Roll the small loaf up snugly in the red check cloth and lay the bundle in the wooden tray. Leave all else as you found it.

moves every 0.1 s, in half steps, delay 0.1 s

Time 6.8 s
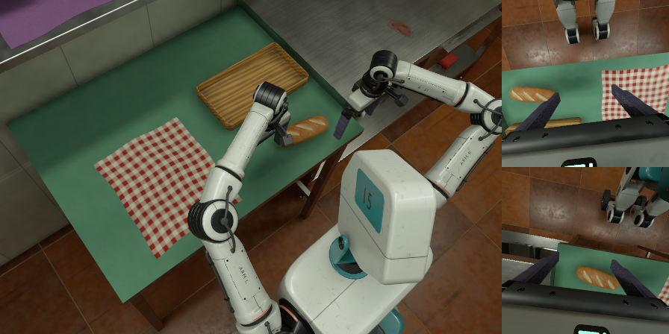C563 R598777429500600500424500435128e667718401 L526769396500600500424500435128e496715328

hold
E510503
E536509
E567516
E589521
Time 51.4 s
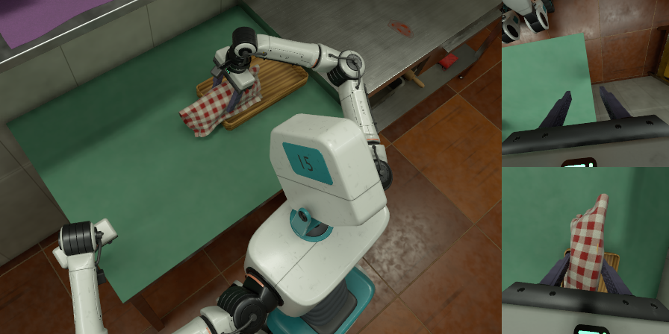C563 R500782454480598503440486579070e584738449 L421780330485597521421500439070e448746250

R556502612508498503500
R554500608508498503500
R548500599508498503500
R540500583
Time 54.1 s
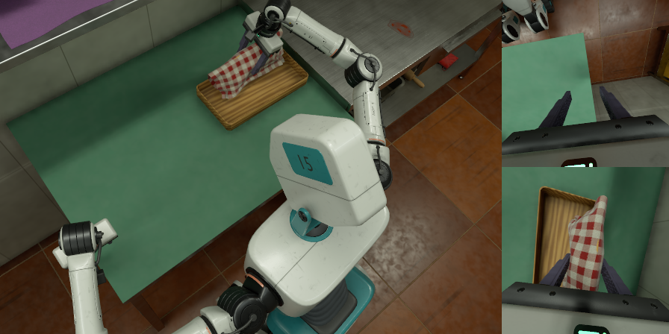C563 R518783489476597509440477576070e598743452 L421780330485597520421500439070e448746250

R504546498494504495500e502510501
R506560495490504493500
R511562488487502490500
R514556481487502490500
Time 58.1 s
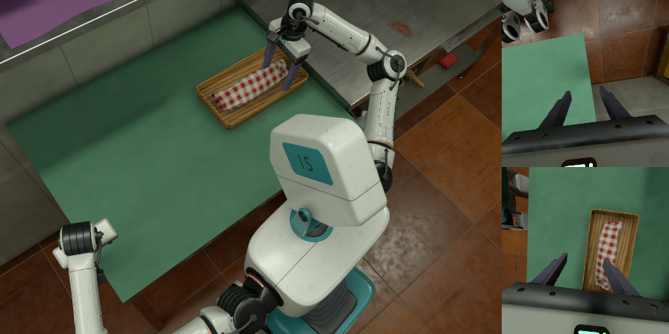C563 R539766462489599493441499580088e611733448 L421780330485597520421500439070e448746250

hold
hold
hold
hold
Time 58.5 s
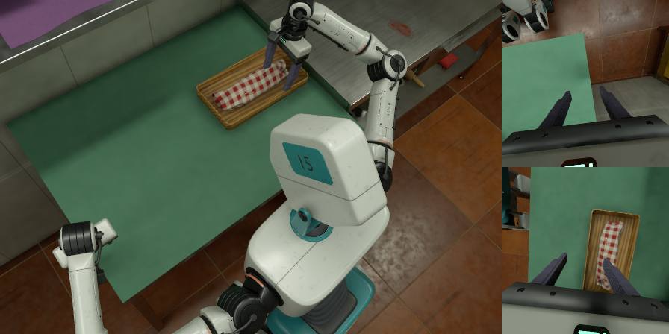C563 R539766462489599492441500580088e611733448 L421780330485597520421500439070e448746250

hold
hold
hold
hold
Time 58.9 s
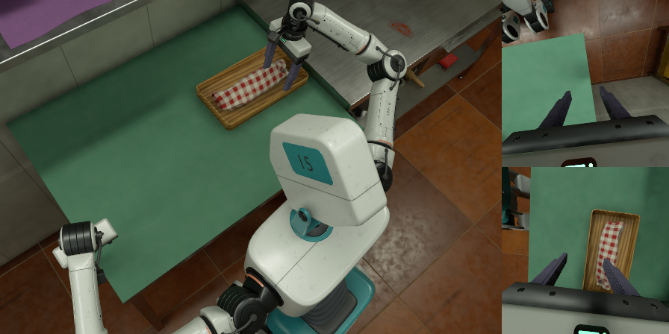C563 R539766462489599492441500580088e611733448 L421780330485597520421500439070e448746250

done
